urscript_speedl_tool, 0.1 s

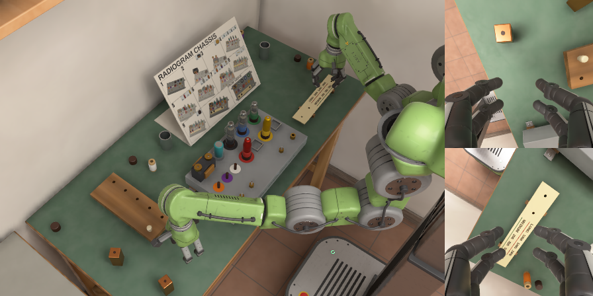R 389 1192 1172, 0 100 0, -100 0 5, 42, tips 18 -29 146, 18 29 147, -18 29 146, -18 -29 147. L -97 1202 529, 1 100 0, -57 0 82, 47, tips 18 31 147, 18 -32 147, -18 -31 147, -18 30 147. Base. Camera 1341, 1 81 59, 100 -1 0

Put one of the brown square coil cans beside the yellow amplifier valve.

speedl(in_tool([0.000, 0.000, 0.000, 0.00, 0.00, 0.00]), a=5) # right
rq_move(171) # right
set_thumb([0.000, 0.000, 0.000]) # right
set_index([0.000, 0.000, 0.000]) # right
set_middle([0.000, 0.000, 0.000]) # right
set_ring([0.000, 0.000, 0.000]) # right
speedl(in_tool([0.173, -0.077, 0.057, 0.02, 0.00, -0.20]), a=5) # left
rq_move(160) # left
set_thumb([0.000, 0.000, 0.000]) # left
set_index([0.000, 0.000, 0.000]) # left
set_middle([0.000, 0.000, 0.000]) # left
set_ring([0.000, 0.000, 0.000]) # left
set_base([0.000, 0.000, 0.00])
